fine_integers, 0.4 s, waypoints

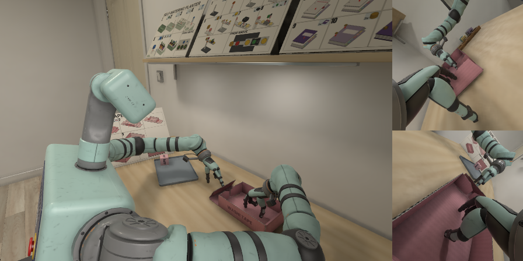R 600 -81 773, 0 -1 -100, -11 99 -1, 34, tips 13 13 104, 11 81 105, 5 36 62. L 580 127 793, 3 -29 -96, -10 95 -29, 58, tips 13 10 103, 13 -85 104, 5 -37 62. Base. Camera 74 -505 1314, 51 79 -32, 84 -55 -2
60018,-8066,77325,-1722,31329,-191,3359,1260,1255,10435,1099,8110,10478,496,3640,6216,57950,12725,79332,-1662,30841,-4550,5838,1286,1026,10315,1308,-8471,10431,529,-3672,6206,0,0,0

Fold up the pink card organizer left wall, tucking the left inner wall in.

59988,-7964,76126,-1761,31390,-39,1797,1351,2385,10345,1326,6237,10474,495,3646,6189,58058,12691,79036,-1677,30871,-4514,5484,1292,1039,10311,1308,-7671,10631,475,-3669,6222,-2,12,1
